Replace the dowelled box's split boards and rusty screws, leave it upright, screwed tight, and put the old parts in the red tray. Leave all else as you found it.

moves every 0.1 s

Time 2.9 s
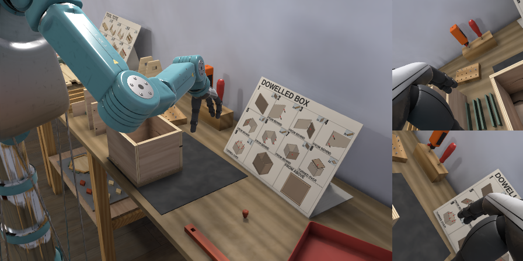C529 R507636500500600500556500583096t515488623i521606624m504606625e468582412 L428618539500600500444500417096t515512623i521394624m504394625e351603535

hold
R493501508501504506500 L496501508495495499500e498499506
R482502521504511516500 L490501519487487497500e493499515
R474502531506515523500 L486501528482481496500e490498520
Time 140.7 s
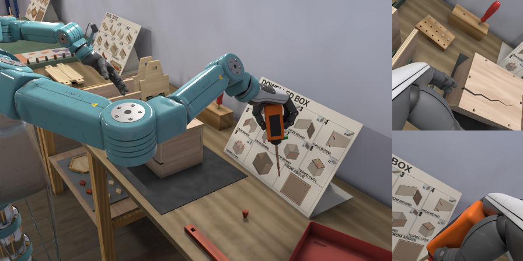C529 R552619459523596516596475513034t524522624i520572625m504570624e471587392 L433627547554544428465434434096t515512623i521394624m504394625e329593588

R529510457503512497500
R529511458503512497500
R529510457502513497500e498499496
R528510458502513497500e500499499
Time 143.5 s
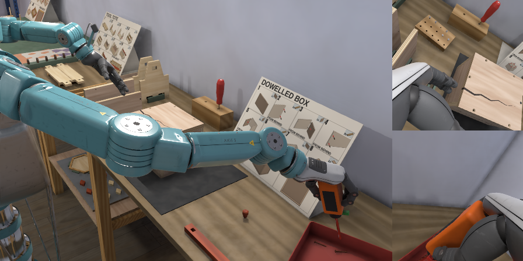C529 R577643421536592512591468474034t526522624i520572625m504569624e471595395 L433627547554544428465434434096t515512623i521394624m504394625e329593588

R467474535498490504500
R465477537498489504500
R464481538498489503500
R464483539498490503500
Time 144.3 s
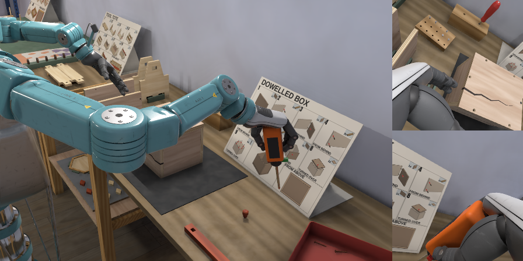C529 R547628453524596514597476504034t526522624i520572625m504569624e467587386 L433627547554544428465434434096t515512623i521394624m504394625e329593588

R463485540498489504500
R464484540498489504500
R464485540498489504500
R464485540497489504500
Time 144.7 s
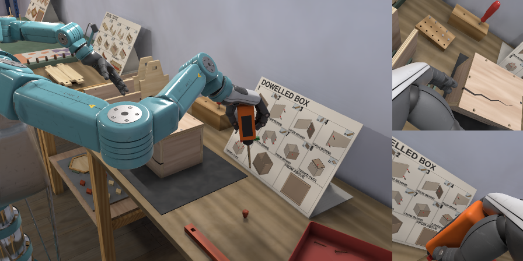C529 R532622469516598514596481520034t526522624i520572625m504569624e470587390 L433627547554544428465434434096t515512623i521394624m504394625e329593588

R464484539497489504500
R464484539498490504500e511499524
R464485539498490504500e511498526
R464485539498489504500e511498530
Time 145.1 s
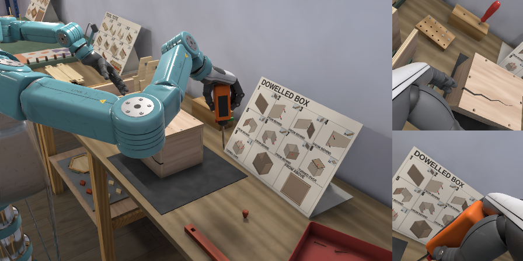C529 R517616486509599512593487535033t526522624i520572625m504569624e474588399 L433627547554544428465434434096t515512623i521394624m504394625e329593588

R464485539498489503500
R464485539498489503500
R464485539497490504500
R464485539497490504500
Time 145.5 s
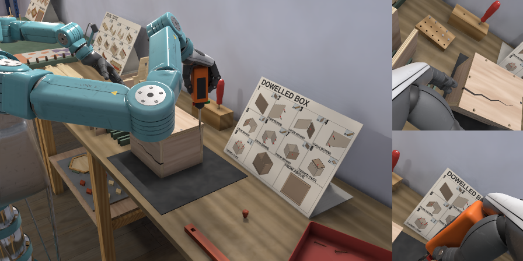C529 R501610502502600509587493549033t526522624i520572625m504569624e478588414 L433627547554544428465434434096t515512623i521394624m504394625e329593588

R464490540498489503500
R466497537498490503500
R478503523499494502500e500499523
R492505508e500499506
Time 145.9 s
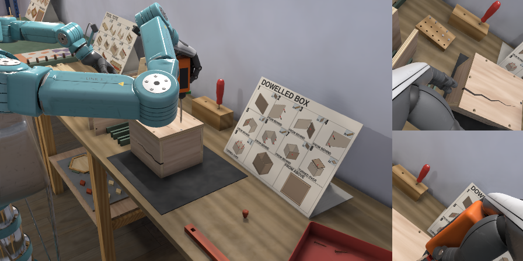C529 R490610515498600507581497558033t527522624i520572625m504569624e479587428 L433627548554544428465434434096t515512623i521394624m504394625e329593588

R499504500
R500503499
hold
hold
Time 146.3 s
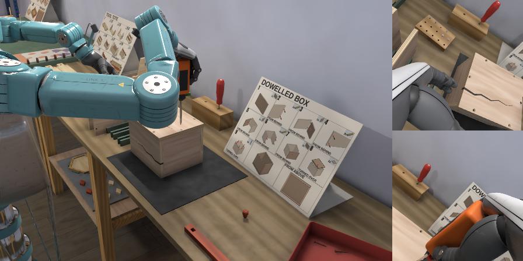C529 R490611515498600507581497559033t527522624i520572625m504569624e479588428 L433627547554544428465434434096t515512623i521394624m504394625e329593588

hold
hold
hold
R500501498499500499500
R500503497
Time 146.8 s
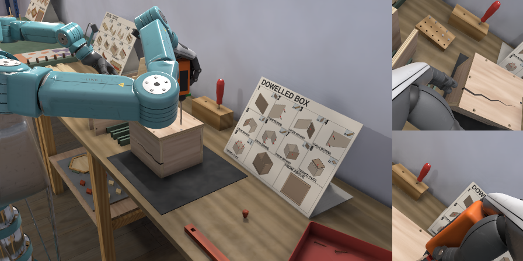C529 R490611514499600506581497559033t527522624i520572625m504569624e479588427 L433627547554544428465434434096t515512623i521394624m504394625e329593588

R500505498499500499500
R500506499
R500507500
R500507500
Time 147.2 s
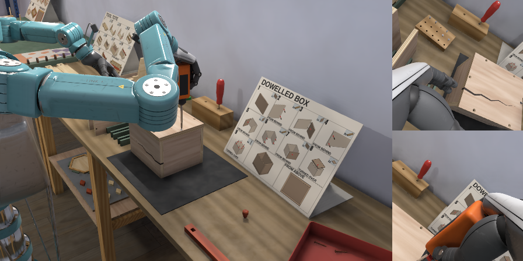C529 R490615514500600506581497559033t527522624i520572625m504569624e479589427 L433627547554544428465434434096t515512623i521394624m504394625e329593588

R499507500
R499507500
R500507500t498536487m501492498
hold
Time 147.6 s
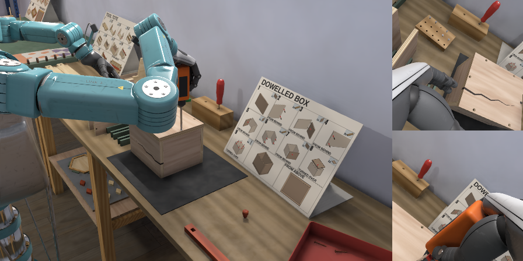C529 R490616514500600506581496558033t528522624i520572625m504569624e479590426 L433627547554544428465434434096t515512623i521394624m504394625e329593588

hold
R500505500
hold
R500506500
R500509500
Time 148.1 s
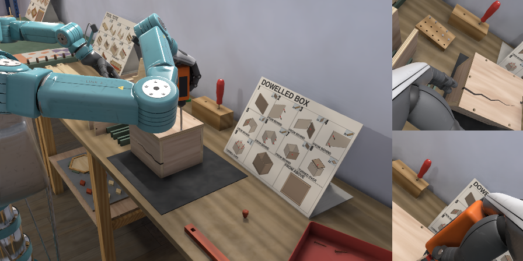C529 R490616514500600506581496558033t528522624i520572625m504569624e479590426 L433627547554544428465434434096t515512623i521394624m504394625e329593588

R500512500t496536487
R500513500
R500515500t492536487m500492497
hold
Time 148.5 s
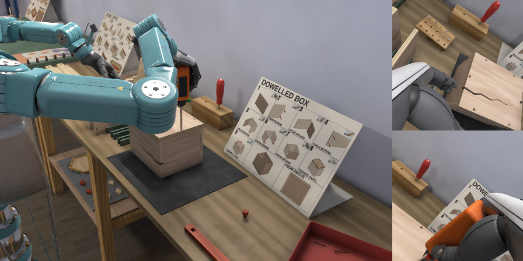C529 R490616514500600507582496557032t529522624i520572625m504568624e479590426 L433627547554544428465434434096t515512623i521394624m504394625e329593588

R499516500
hold
hold
R501517500
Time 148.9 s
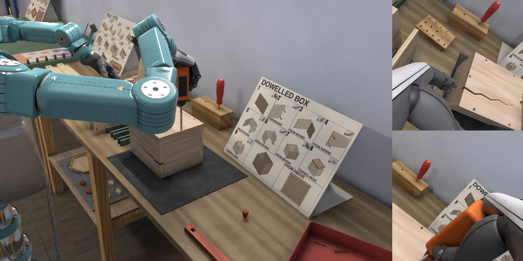C529 R490616514501600507582495557033t528522624i519572625m504568624e479590426 L433627547554544428465434434096t515512623i521394624m504394625e329593588

hold
hold
R500517499
hold
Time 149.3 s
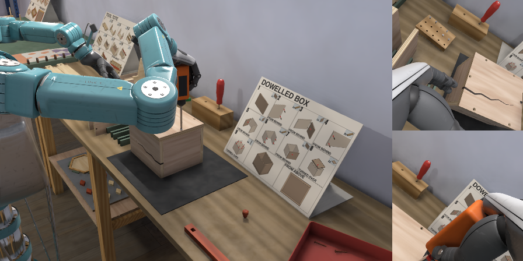C529 R490615514500600507582495558033t528522624i519572625m504568624e479590426 L433627547554544428465434434096t515512623i521394624m504394625e329593588

hold
hold
R501517500
hold
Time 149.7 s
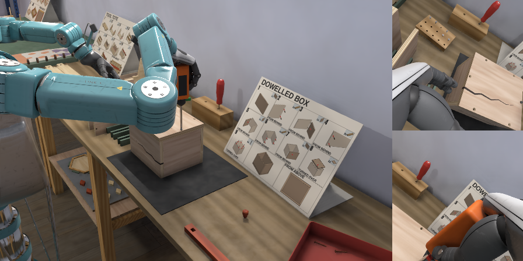C529 R490615514500600508582495558033t528522624i519572625m504568624e479590426 L433627547554544428465434434096t515512623i521394624m504394625e329593588

hold
hold
hold
R501518499
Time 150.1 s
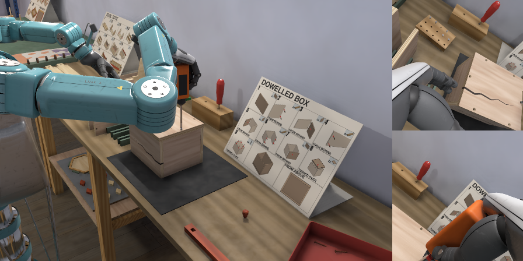C529 R490615514500600508582495558033t528522624i519572625m504568624e479590426 L433627547554544428465434434096t515512623i521394624m504394625e329593588

hold
R501518500
R500518500
hold
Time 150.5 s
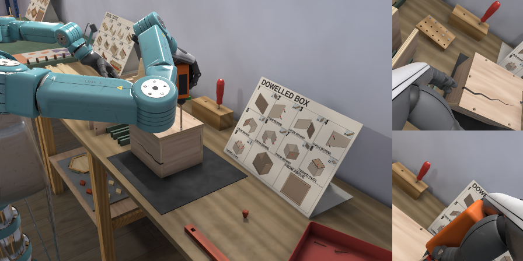C529 R490614514500600508581495558033t528522624i519572625m504568624e479590426 L433627547554544428465434434096t515512623i521394624m504394625e329593588

hold
R501518499
hold
hold
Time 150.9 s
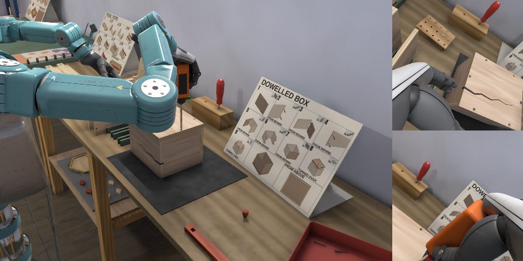C529 R490614514500600508581495558033t527522624i520572625m504568624e479590426 L433627547554544428465434434096t515512623i521394624m504394625e329593588

R501518500
hold
hold
R501518499
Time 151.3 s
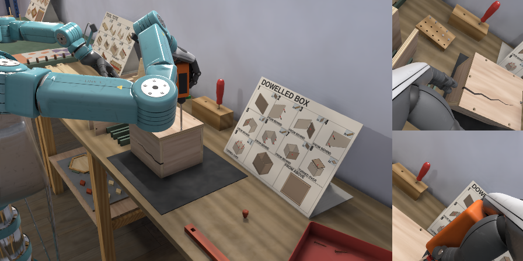C529 R490613514500600508581495558033t527522624i520572625m504568624e479589427 L433627547554544428465434434096t515512623i521394624m504394625e329593588

hold
hold
hold
R501518499
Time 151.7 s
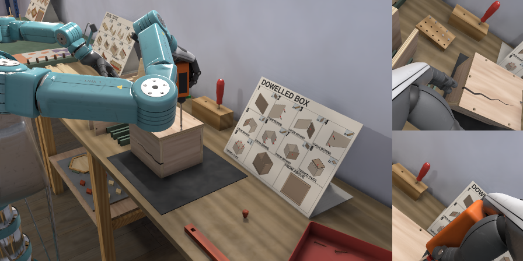C529 R490613514500600508581495558033t527522624i520572625m504568624e479589427 L433627547554544428465434434096t515512623i521394624m504394625e329593588

hold
hold
R501518499
hold
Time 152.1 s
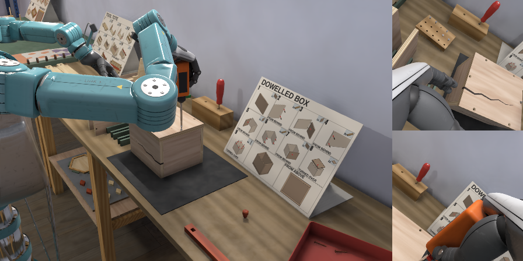C529 R490613514500600508581495558033t527522624i520572625m504568624e479589427 L433627547554544428465434434096t515512623i521394624m504394625e329593588

hold
hold
hold
hold
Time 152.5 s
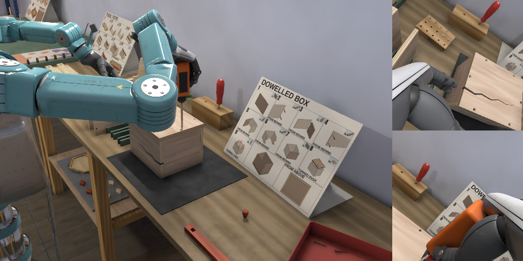C529 R490613514501600508581495558033t527522624i520572625m504569624e479589426 L433627547554544428465434434096t515512623i521394624m504394625e329593588

hold
hold
R500517500
R500511499499500501500
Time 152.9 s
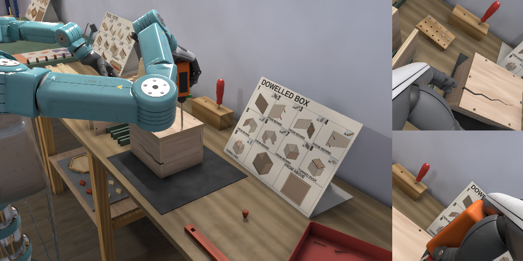C529 R490613514501600508581495558033t526522624i520572625m504569624e479589427 L433627547554544428465434434096t515512623i521394624m504394625e329593588

R499504498500500500500
R500500498
R500498499
R500495499
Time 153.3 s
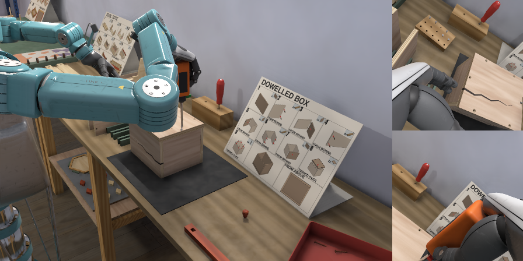C529 R490612513501600508581495558033t526522624i520572625m504569624e479589426 L433627547554544428465434434096t515512623i521394624m504394625e329593588

R500491500
R500487500
R500486500
R500486500
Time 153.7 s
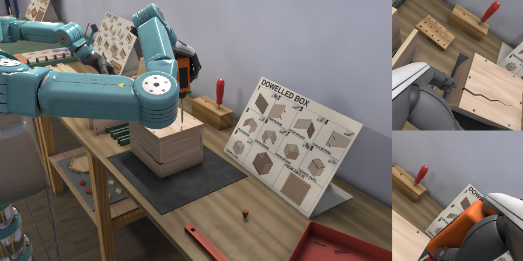C529 R490608513501600508581495558034t525522624i520572625m504570624e479587427 L433627547554544428465434434096t515512623i521394624m504394625e329593588

R500486500
R499490500
hold
hold
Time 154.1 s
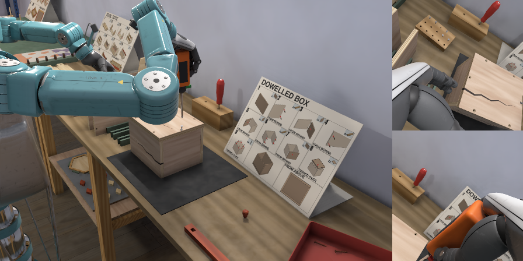C529 R490604513501600508581495558034t524522624i520572625m504570624e479585428 L433627547554544428465434434096t515512623i521394624m504394625e329593588

hold
R501508501500500501500
R501514502500500502500
R501511501500500502500t498536487
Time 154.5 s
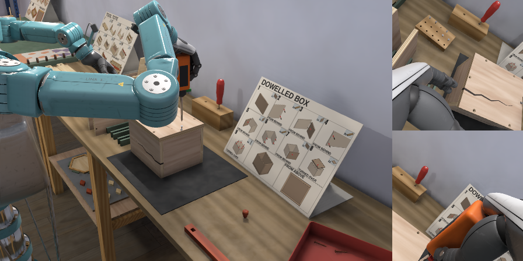C529 R490608514499600508581496558034t524522624i520572625m504570624e479587428 L433627547554544428465434434096t515512623i521394624m504394625e329593588

R500503501
hold
hold
hold
R500503499
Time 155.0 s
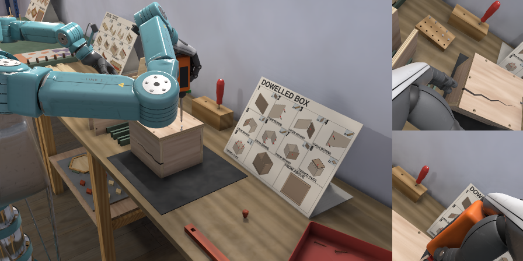C529 R490608514499600508581497558034t525522624i520572625m504570624e479587428 L433627547554544428465434434096t515512623i521394624m504394625e329593588

R500507499499500500500
R501509499
R500508500
R500508500
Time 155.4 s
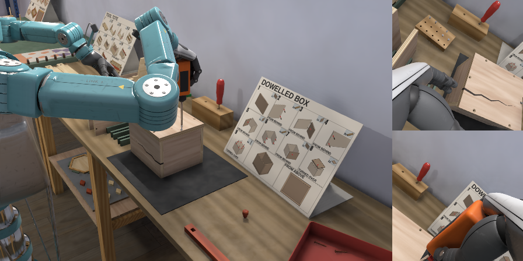C529 R490612514499600507581497558034t525522624i520572625m504570624e479589427 L433627547554544428465434434096t515512623i521394624m504394625e329593588

R500508500t499536487
R500507500
hold
hold
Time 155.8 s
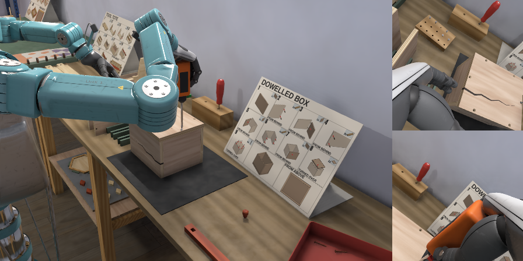C529 R490612514499600508581496558034t525522624i520572625m504569624e479589427 L433627547554544428465434434096t515512623i521394624m504394625e329593588

hold
hold
R500509500
R500512500
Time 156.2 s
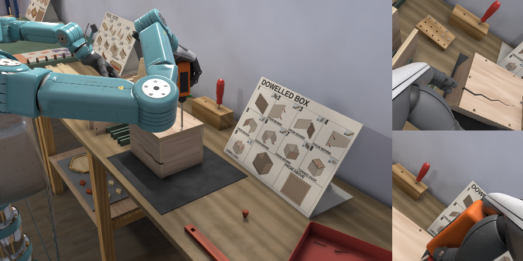C529 R490612514499600508581496558034t525522624i520572625m504569624e479590427 L433627547554544428465434434096t515512623i521394624m504394625e329593588

R499514500
R499515500t495536487
R500515500
R500516500
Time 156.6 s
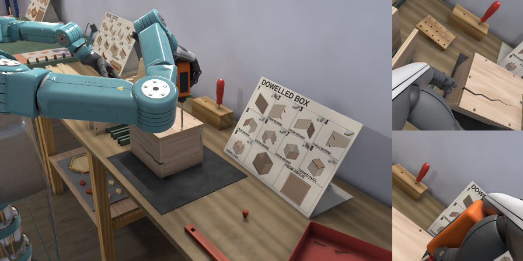C529 R490613514500600508581495558034t525522624i520572625m504569624e479590427 L433627547554544428465434434096t515512623i521394624m504394625e329593588

hold
R500517499
hold
hold
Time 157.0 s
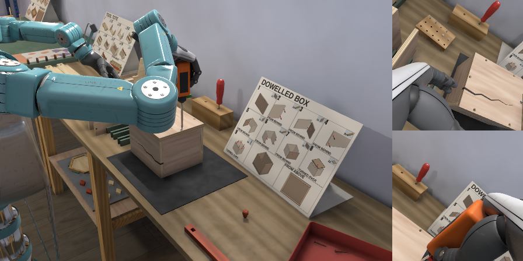C529 R490613514500600509581495558034t525522624i520572625m504569624e479590427 L433627547554544428465434434096t515512623i521394624m504394625e329593588

hold
hold
hold
hold
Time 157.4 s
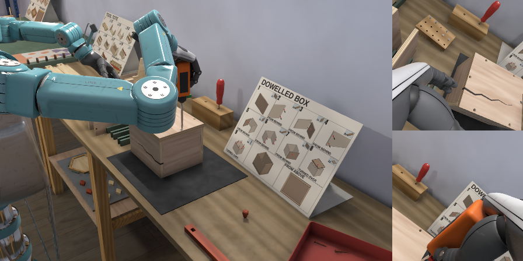C529 R490613514500600509582495558034t524522624i520572625m504569624e479590426 L433627547554544428465434434096t515512623i521394624m504394625e329593588

R499510499499500501500
R499503499499500500500
R499500499
R499498499
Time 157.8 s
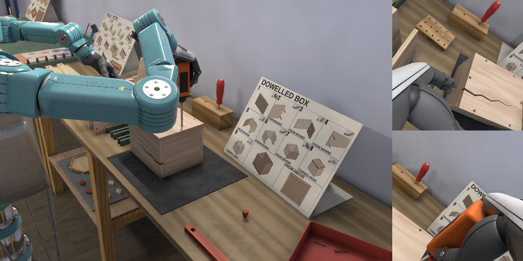C529 R490612514500600508582496558034t524522624i520572625m504570624e479590427 L433627547554544428465434434096t515512623i521394624m504394625e329593588

R499494499
R500490500
R500487500
R500486500
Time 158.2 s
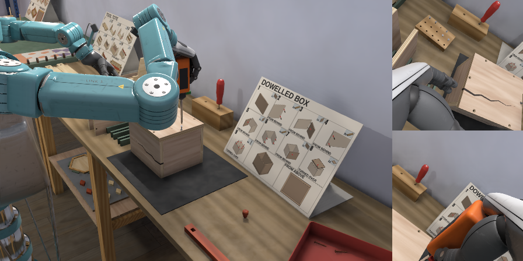C529 R490609513500600508582496558034t523522624i520572625m504570624e479588427 L433627547554544428465434434096t515512623i521394624m504394625e329593588

R500485500
R500486500
R499491500
hold
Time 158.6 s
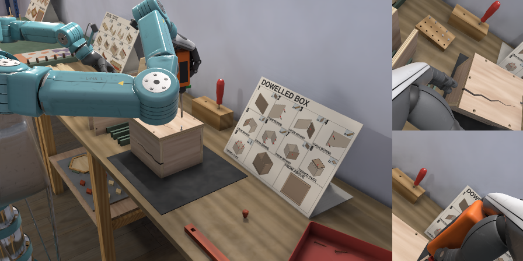C529 R490604513500600508582496558034t523522624i520572625m504570624e479586428 L433627547554544428465434434096t515512623i521394624m504394625e329593588

hold
hold
R501506501501500501500
R501512502
R501510501
